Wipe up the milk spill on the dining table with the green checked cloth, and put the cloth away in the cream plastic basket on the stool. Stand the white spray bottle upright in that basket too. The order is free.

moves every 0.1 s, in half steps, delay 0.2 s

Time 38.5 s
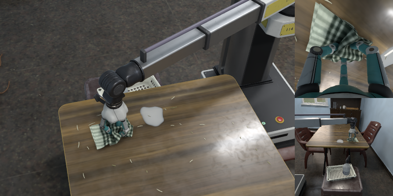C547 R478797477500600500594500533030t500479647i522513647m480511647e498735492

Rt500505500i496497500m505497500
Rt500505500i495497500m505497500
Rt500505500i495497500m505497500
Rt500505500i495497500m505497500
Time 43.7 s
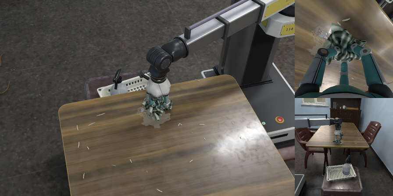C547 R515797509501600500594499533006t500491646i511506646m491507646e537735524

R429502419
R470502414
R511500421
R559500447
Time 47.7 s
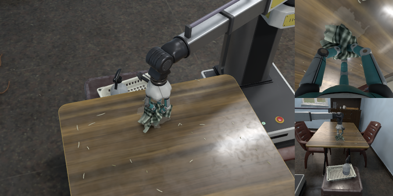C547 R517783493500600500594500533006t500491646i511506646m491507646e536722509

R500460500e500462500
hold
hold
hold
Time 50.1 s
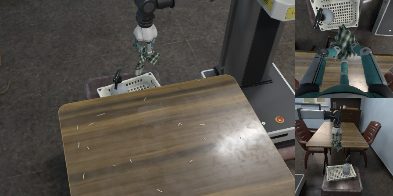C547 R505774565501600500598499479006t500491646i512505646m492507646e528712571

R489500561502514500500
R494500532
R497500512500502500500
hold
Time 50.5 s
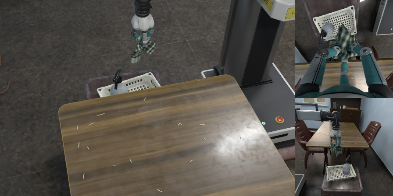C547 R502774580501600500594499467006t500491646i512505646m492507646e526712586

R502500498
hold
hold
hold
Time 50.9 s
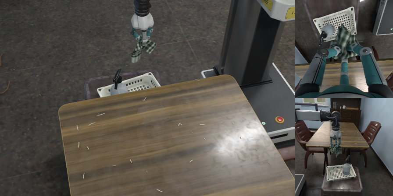C547 R502774581500600500594500466006t500491646i512505646m492507646e526712587

hold
hold
hold
hold
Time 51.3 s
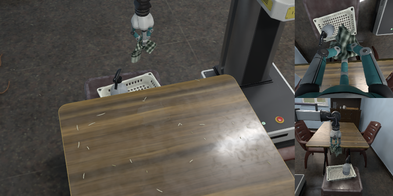C547 R502774581500600500594500467006t500491646i512505646m492507646e526712587

hold
hold
hold
hold
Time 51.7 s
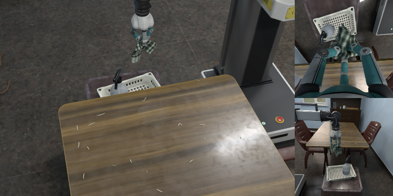C547 R502774580500600500594500467006t500491646i512505646m492507646e526712587

hold
hold
R500504500
R500510500
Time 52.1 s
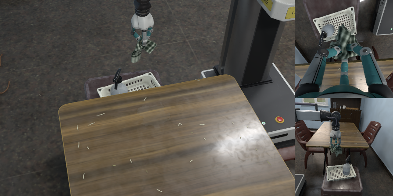C547 R502774580500600500594500467006t500491646i512505646m492507646e526712587

R500518500e500518500
R500526500e500526500
R500534500e500534500
R500542500e500540500
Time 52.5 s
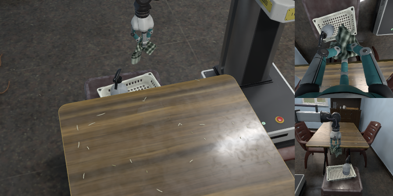C547 R502776580500600500594500467006t500491646i512505646m492507646e526714587

R500548500e500544500
R500556500e500546500
R500560500e500546500
R500558500e500546500
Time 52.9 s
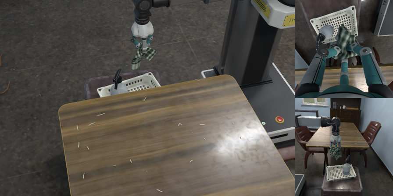C547 R502785580500600500594500467006t500491646i512505646m492507646e526723587

R500560500e500546500
R500558500e500546500
R500560500e500546500
R500560500e500546498
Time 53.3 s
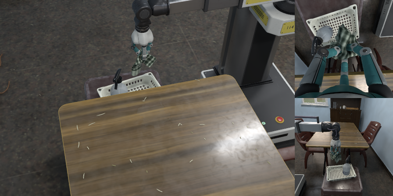C547 R502795580500600500594500467006t500491646i512505646m492507646e526733587

R500560500e500546498
R500560500e500546498
R500560500e500546500
R500560500e500546500
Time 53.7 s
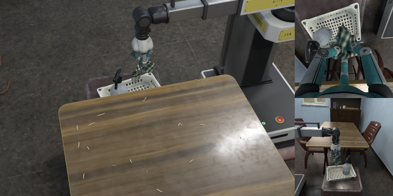C547 R502805581500600500594500467006t500491646i512505646m492507646e526743587

R500558500e500546500
R500558500e500546500
R500558500e500546498
R500558500e500546498
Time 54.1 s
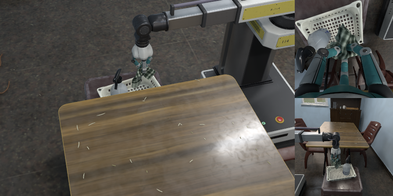C547 R502815580500600500594500467006t500491646i512505646m492507646e526753587

R500558500e500546498
R500560500e502546500
R500558500e500546500
R500560500e502546500
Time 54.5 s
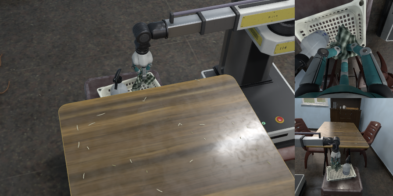C547 R502825580500600500594500467006t500491646i512505646m492507646e526763587

R500560500e502546500
R500560500e502546500
R500560500e502546500
R500558500e502546500
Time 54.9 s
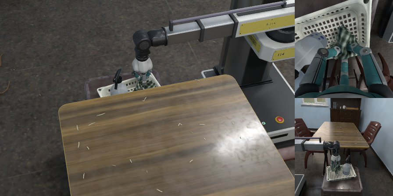C547 R502835580500600500594500467006t500491646i512505646m492507646e526773587

R502558500e502546500
R502558500e502546498
R500554500e500546498
R498546500e500546498
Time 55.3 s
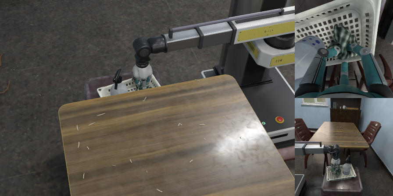C547 R502845581500600500594500467006t500491646i512505646m492507646e526783587

R500534500e500536500
R500522500e500522500
R500510500e500510500
hold
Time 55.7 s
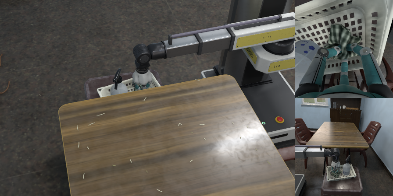C547 R502854580500600500594500467006t500491646i512505646m492507646e526792587

hold
hold
Ri471485478m528481476
Rt500512491i480490486m519486485
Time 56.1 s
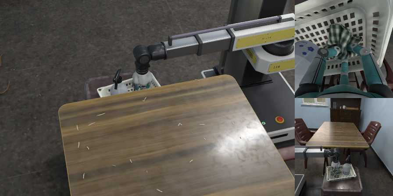C547 R502855580500600500594500467006t500491646i512505646m492507646e526793587

Rt500489499i502503497m495500497
Rt500471501i520514501m476511501
Rt500472502i525517502m472515501
Rt500478501
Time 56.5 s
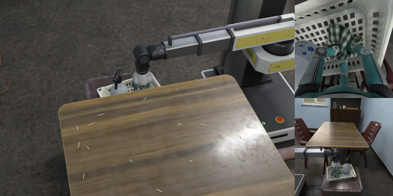C547 R502855580500600500594500467011t500485645i513505644m490507645e526793587

Rt500491500i510506500m490506500
Rt500497500i503502500
hold
hold
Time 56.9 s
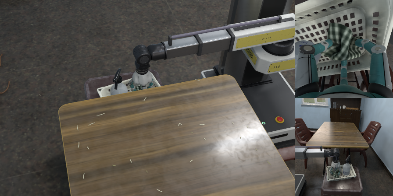C547 R502855580500600500594500466066t500459647i536521647m465521647e526793587

R500498500
R500492500i499500500
R500482500e502484500
R500472500e502474500
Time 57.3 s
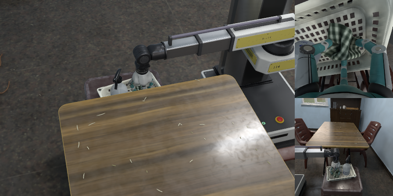C547 R502854580500600500594500466067t500458647i536521647m465521647e526793587

R500464500e502464500
R500456500e502458500
R500448500e502454498
R502440500e500454498
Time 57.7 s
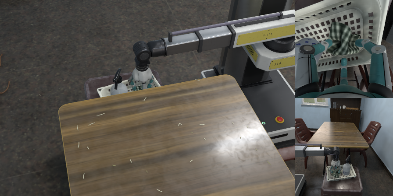C547 R502848580500600500594500466066t500458647i535521647m465521647e526788587

R502440500e500454498
R500440500e500454500
R500442500e500454500
R500440500e500454500
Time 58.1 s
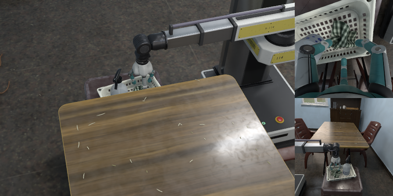C547 R502838581500600500594500466066t500458647i535521647m465521647e526778587

R500440500e500454500
R500440500e500454498
R500440500e500454500
R500440500e500454500
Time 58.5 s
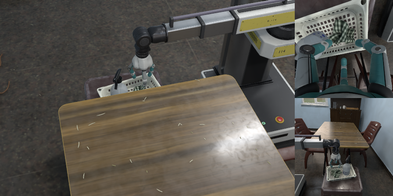C547 R502830580500600500594500466066t500458647i535521647m465521647e526768587

R500440500e500454500
R500440500e500454500
R500442500e500454500
R500440500e500454498
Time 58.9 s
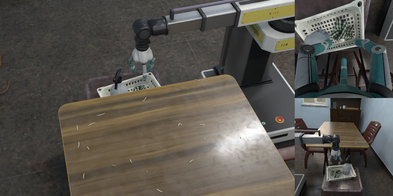C547 R502818581500600500594500466066t500458647i535521647m465521647e526758587

R500442500e500454498
R500442500e500454498
R500440500e500454500
R500442500e500454500
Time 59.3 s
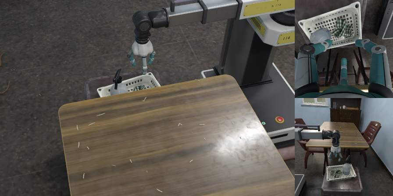C547 R502808581500600500594500466066t500458647i535521647m465521647e526748587

R500440500e500454500
R500442500e500454500
R500444500e500454500
R500450500e500454500
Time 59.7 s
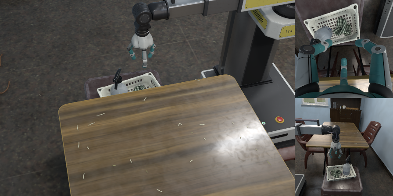C547 R502798581500600500594500466066t500458647i535521647m465521647e526738587

R500460500e500460500
R500474500e500476500
hold
hold
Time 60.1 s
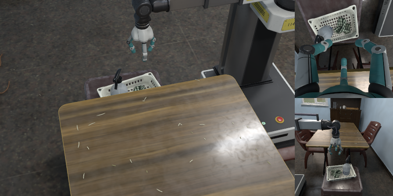C547 R502789581500600500594500466066t500458647i535521647m465521647e526728587

hold
hold
hold
hold
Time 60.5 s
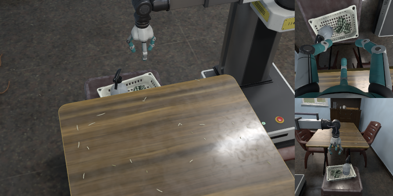C547 R502789581500600500594500466066t500458647i535521647m465521647e526727587

hold
hold
hold
hold
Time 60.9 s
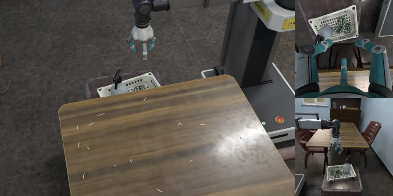C547 R502789581500600500594500466066t500458647i535521647m465521647e526727587

hold
hold
hold
hold
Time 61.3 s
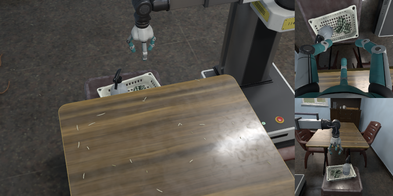C547 R502789581500600500594500466066t500458647i535521647m465521647e526727587

hold
hold
hold
hold
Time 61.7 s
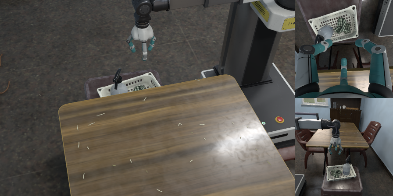C547 R502789581500600500594500466066t500458647i535521647m465521647e526727587

done
